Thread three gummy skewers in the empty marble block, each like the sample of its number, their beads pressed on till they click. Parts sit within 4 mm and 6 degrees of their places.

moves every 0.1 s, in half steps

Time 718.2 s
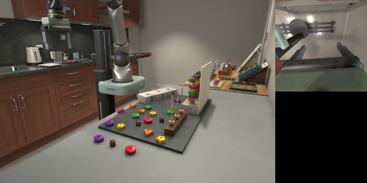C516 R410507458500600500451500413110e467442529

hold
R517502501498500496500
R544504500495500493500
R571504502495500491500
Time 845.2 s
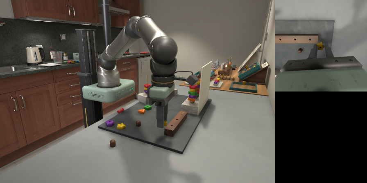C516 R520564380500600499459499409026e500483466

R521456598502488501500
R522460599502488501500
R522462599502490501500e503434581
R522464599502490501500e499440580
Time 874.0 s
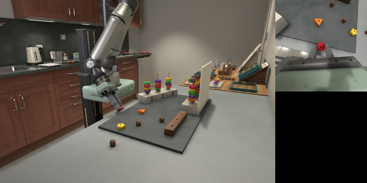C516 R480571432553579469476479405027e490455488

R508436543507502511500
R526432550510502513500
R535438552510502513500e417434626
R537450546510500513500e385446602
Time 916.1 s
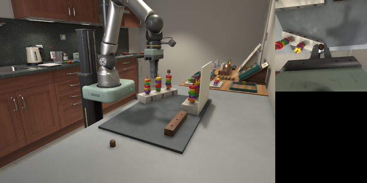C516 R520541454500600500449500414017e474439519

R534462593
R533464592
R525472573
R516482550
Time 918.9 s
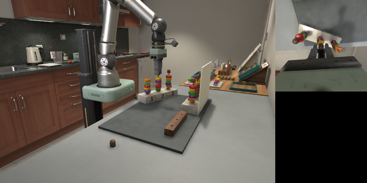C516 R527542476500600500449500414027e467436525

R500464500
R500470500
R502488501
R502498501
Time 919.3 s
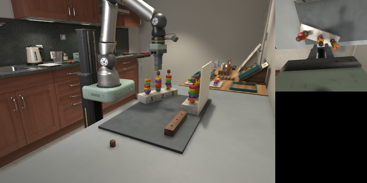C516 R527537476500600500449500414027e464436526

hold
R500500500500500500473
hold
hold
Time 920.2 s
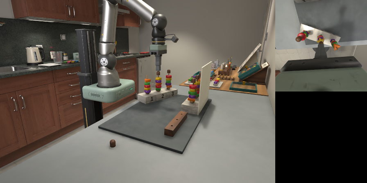C516 R527538476500600500449500414000e465436526

R500514500
R500516500
R500518500
hold
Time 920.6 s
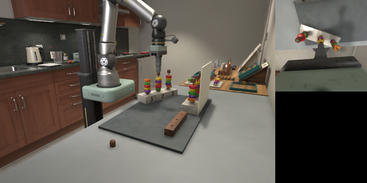C516 R527539476501600500449500414000e466436526

hold
R495492496
R490468484
R478462451
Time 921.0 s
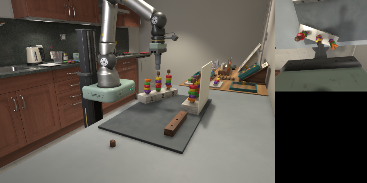C516 R526535473500600500450500414000e464436526

R465474419500500500528
R460496404
R457510405
R458520403e548514467
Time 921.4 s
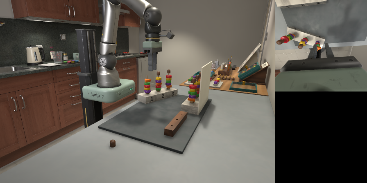C516 R517534452500600500449500414028e469437521

R458524403e553518461
R458528406
R457530405
R457532405
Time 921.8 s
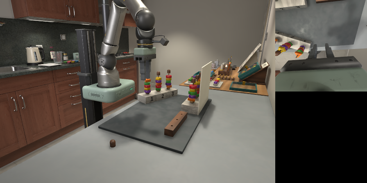C516 R508541431500600501449500414028e480442510

R458534406
R458534406
R460534407
R460536407
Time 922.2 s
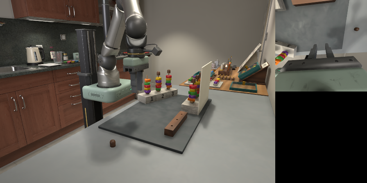C516 R499548410500600501449500414028e486451494

R460538407
R459538409
R459538409
R460540410e496564424
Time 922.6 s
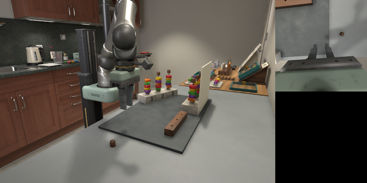C516 R490557390500600501449500414028e487462476

R462544411e493570424
R462546411
R464546415
R473540439
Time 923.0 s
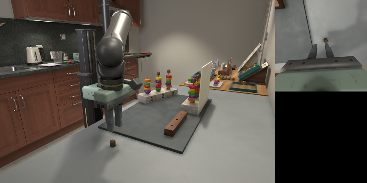C516 R481567371500600501449500414028e483479459

R486528467
R496514486
R498508496
hold
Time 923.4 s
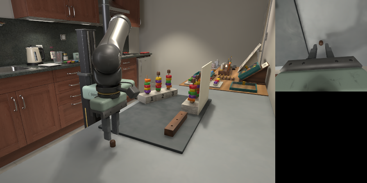C516 R480570369500600500449500414028e482484455

hold
hold
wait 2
R503516500
R504532498
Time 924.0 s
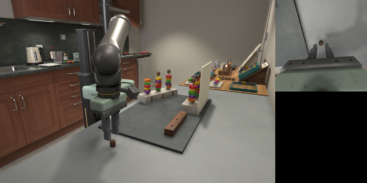C516 R480571369500600500449500414028e482485455

R503534500
R500526500
R500516500
R500510500
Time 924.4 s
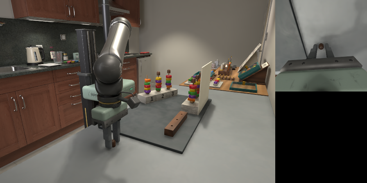C516 R481577368500600500449500414028e482487453

R500504500
hold
hold
R500500500500500500472
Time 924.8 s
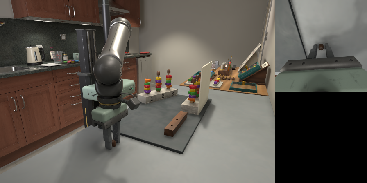C516 R481577368500600500449500414028e482488453

hold
hold
hold
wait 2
R504478514
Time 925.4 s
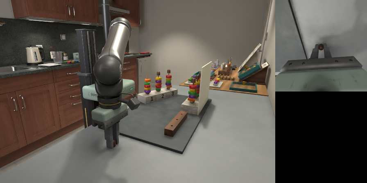C516 R481577369500600500449500414017e482488453

R510456529
R519444552
R524446572
R528446583e522424573
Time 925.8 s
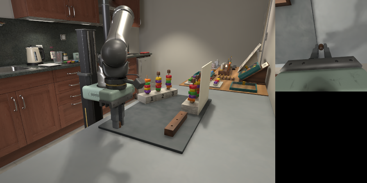C516 R485565381500600499449500414017e485474463

R528452585e518430575
R529456587e511434574
R528458588e504438576
R531460588e500444578
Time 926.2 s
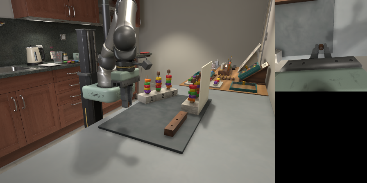C516 R492556401500600499449500414017e487459480

R531462588
R530462590
R530464590
R531464591
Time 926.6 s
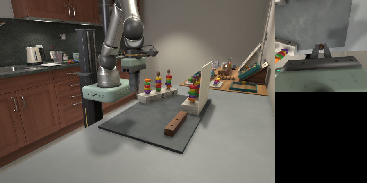C516 R498548421500600500449500414017e484448498

R531466591
R531466591
R530466590
R531468591
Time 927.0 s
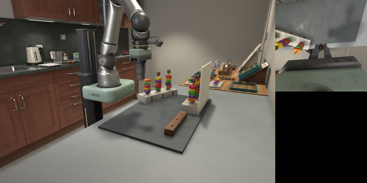C516 R505540441500600499449499414017e475440513

R531468591
R531468591
R529470587
R522478570
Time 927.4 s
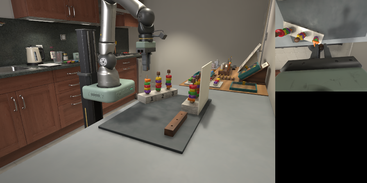C516 R511533460500600499449499414017e462436524

R516484550
R511490527
R505496512
R502500504
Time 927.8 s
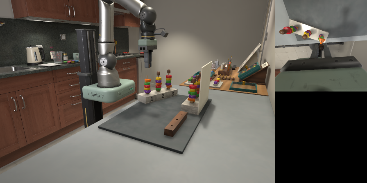C516 R513532466500600500449500414017e458435526

R500500503
hold
hold
hold
R494520498
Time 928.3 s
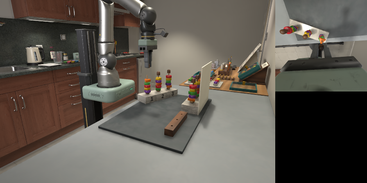C516 R513532466500600500449500414017e457435526

R491538495
R494538498
R497530500
R498524499498500499500
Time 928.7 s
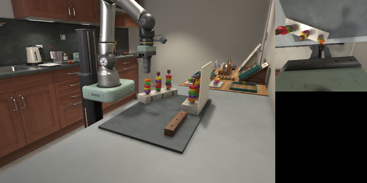C516 R512539466500600500449500414017e461436525

R501518498
R500512500
R500506500
R500502500
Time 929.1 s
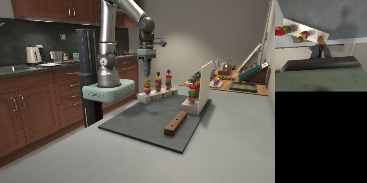C516 R512542465500600500449500414017e462436524

hold
hold
R500502500
R500504500502500501510
hold
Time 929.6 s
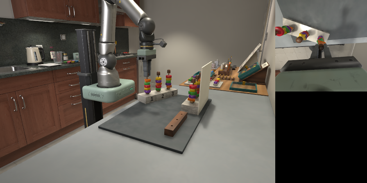C516 R512543465500600500449500414027e463436524

hold
hold
R500496500
R500478500
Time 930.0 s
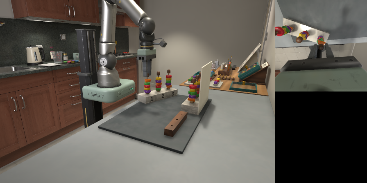C516 R512542465500600500449500414027e463436524

R499462502498500499500
R499472502
R500488500
hold
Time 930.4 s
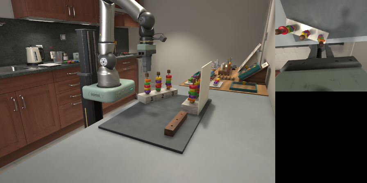C516 R512537465500600500449500414027e459435526

hold
R500500500500500500473
hold
hold
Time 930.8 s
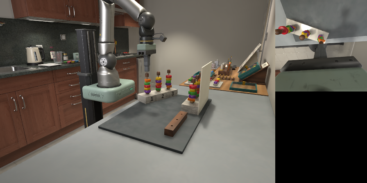C516 R512537465500600500449500414000e459435526

hold
R500502500
R500506500
R500512500
R500516500
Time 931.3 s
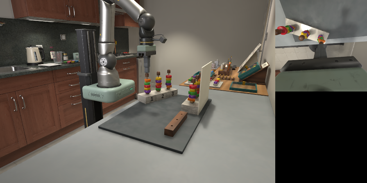C516 R512538465500600500449500414000e460435525

R500514500
R499514502
R499516502
R499518502
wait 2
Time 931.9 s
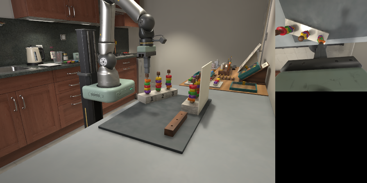C516 R512539465501600499449500414000e460435525

R499506502
R499496502
R499492502
R500492500500500500530
